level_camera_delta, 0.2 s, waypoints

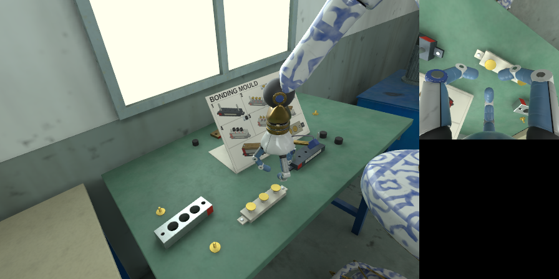R 146 462 526, 1 100 0, -80 1 -60, 37, tips 0 -29 133, 22 13 131, -22 13 131. Base. Camera 1375, -6 52 85, 99 12 0

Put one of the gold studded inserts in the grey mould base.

R497518498500501501505t500500500i503501501m496501501
